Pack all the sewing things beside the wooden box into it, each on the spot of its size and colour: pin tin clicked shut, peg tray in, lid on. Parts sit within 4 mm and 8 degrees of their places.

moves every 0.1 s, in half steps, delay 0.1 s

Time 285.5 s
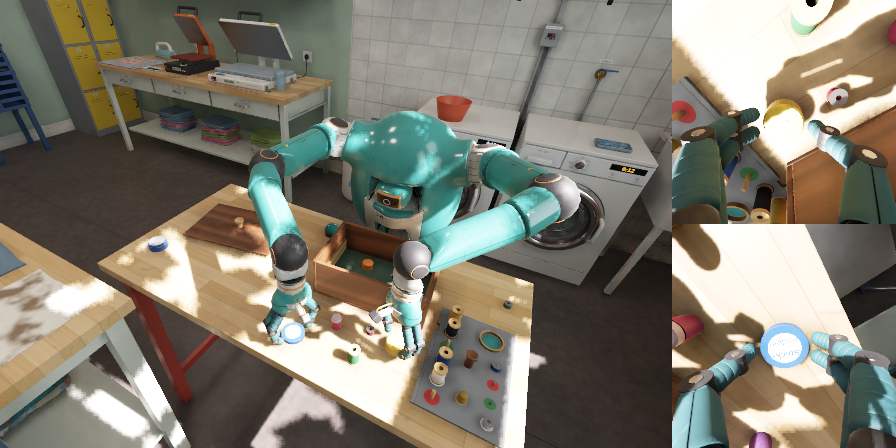C536 R483664372499600499414499449059t500461645i512537647m488538647e462596444 L542660363501600498456503590051t500534645i512466646m488466646e609579387

L500502500
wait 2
Rt500504500i500496500m500496500 Lt500496500i500504500m500504500
R500504500t500505500i500495500m500495500 L500502500i500505500m500505500
Ri500495500 Lt500496500
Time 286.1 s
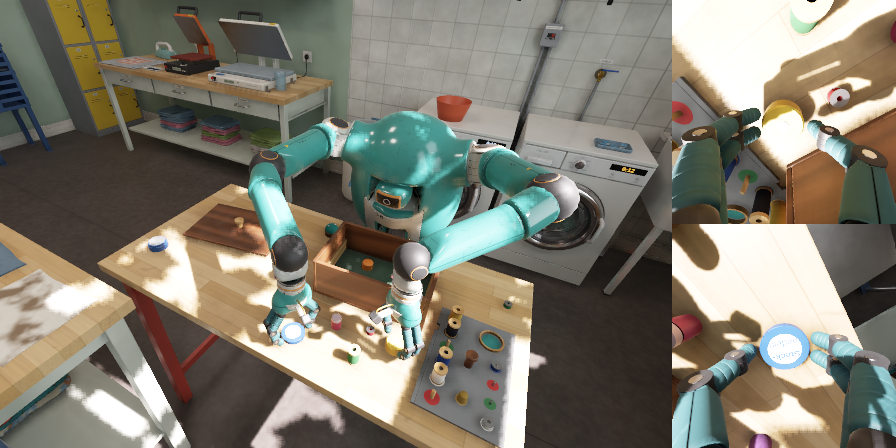C536 R483664372499600499414499449059t500461645i512537647m488537647e462596443 L542660364501600498456503590050t500534645i512467646m488467646e609579387

Rt500505500i500495500m500495500 Lt500496500i500505500m500504500
R500504500t500505500i500495500m500495500 Lt500496500i500505500m500505500
R498500500t500505500i500494500m500494500 Lt500496500i500505500
R494482504t500499500i500500499 Lt500501500i500499500m500505500
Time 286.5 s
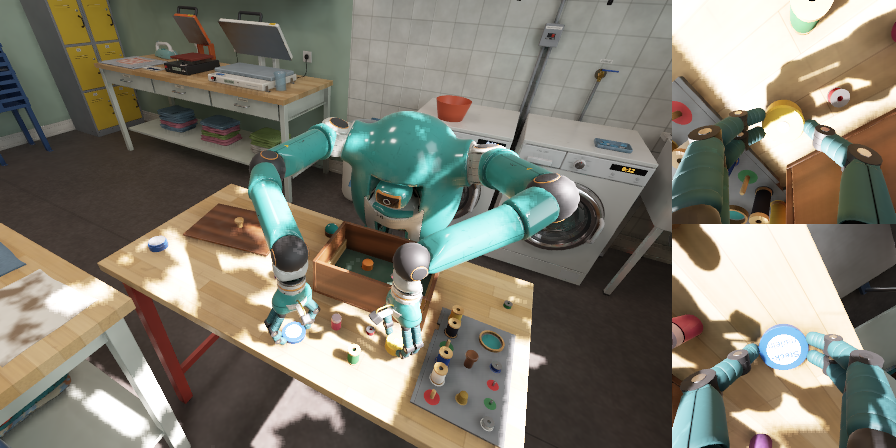C536 R483664372499600499414499449051t500464646i512532647m488533647e462596443 L542661364501600498456503590040t500529645i512473647m488472646e609579387

R485460511t500504499i500497499m500497499 L500496498t500497499i500502499m500502499
R462446528500502500500t500509498i500494498m500495498e464464528 L500478500t500492498i500506499m500504499
R437446548t500514497i500491498m500493498e443458549 L498454502500496502500t500489497i500507498m500505498
R421460560 L493428510500490502500i500507498m500506498
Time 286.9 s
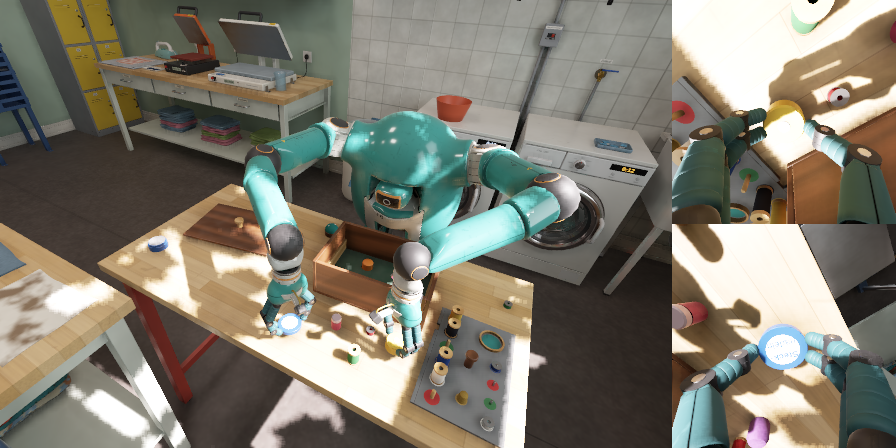C536 R479657375499600499414499450049t500464645i512531646m488531647e457592447 L543659363501600498456503590038t500529645i512474646m488474646e609578387

R415472563500502500500m500492499 L489410519500484500500t500490498i500508498m500507498
R411484565 L480404533500472498500t500490498
R411488565502502500500 L473412548502460500500m500508499e485448521
R412494567 L465432562502450500500e475448523
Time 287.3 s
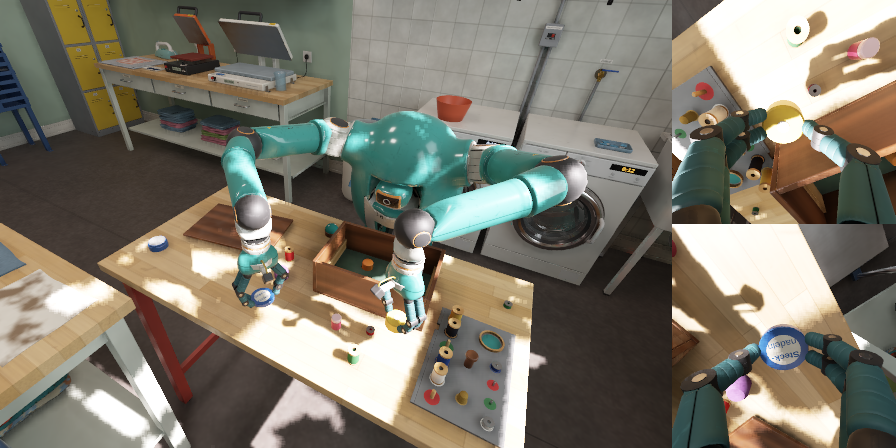C536 R461650388499600498413498451048t500466645i512530646m488531647e443587462 L540641368501600498445502583037t500528645i512474646m488474646e610570390

R411496565 L462450568500442500500
R411498565500502500500e464488570 L458468572500438500500
R412498567 L458482572500436500500
R412496567502502500500 L460494572500436500500
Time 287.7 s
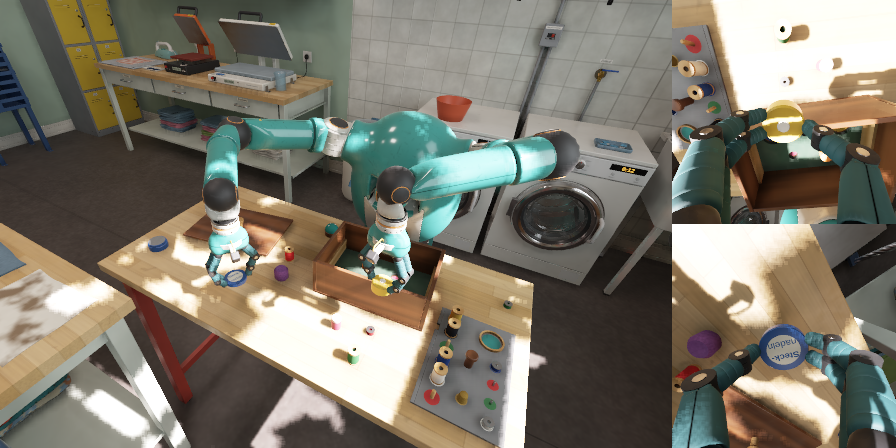C536 R441649403499600499412498452048t500466645i512530646m488531647e433585478 L532629382501600498416502554037t500528645i512474646m488474647e604560395

R411496565502502500500 L460502570500438500500
R411496563500502500500 L460508570502438500500
R411496565500504500500 L458518572502438500500e450480529
R413498565 L460534570500440500500
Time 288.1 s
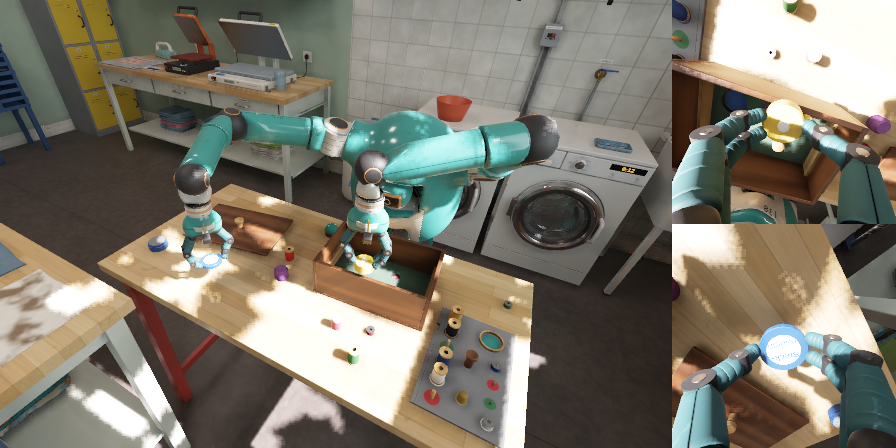C536 R422648417499600499412499453048t500466645i512530646m488531647e428585492 L523629398501600499400501509037t500528645i512474646m488474647e594555400

R411496565e493496546 L464550566500444500500
R411496565500502500500e496492544 L473558548500458500500
R413498565e498494538 L486560529500474500500
R411498565 L495552512502486500500
